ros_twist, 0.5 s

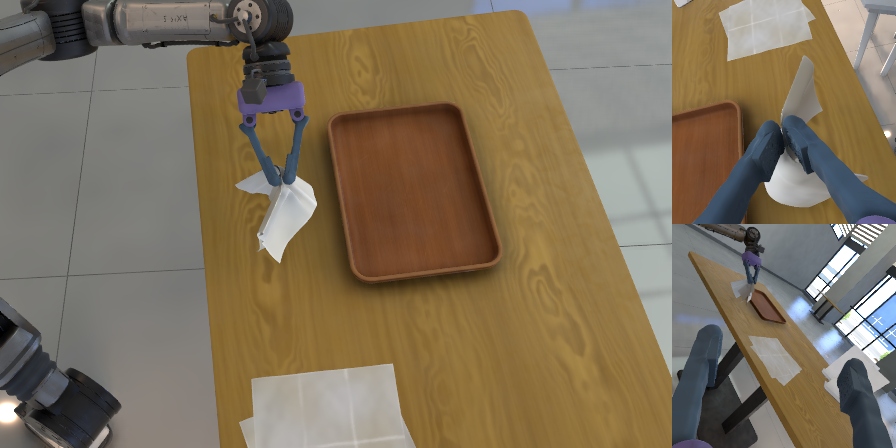R 440 -141 1023, 4 100 -7, 92 -1 40, 100. L 357 528 875, 54 -55 -64, -71 -70 0, 2. Camera 787 62 1769, -31 42 -85, 81 59 0

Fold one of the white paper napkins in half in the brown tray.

right_twist: {linear: {x: 0.000, y: 0.000, z: 0.000}, angular: {x: 0.00, y: 0.00, z: 0.00}}
right_gripper: {position: 0.100}
left_twist: {linear: {x: 0.000, y: 0.000, z: 0.000}, angular: {x: 0.00, y: 0.00, z: 0.00}}
left_gripper: {position: 0.005}
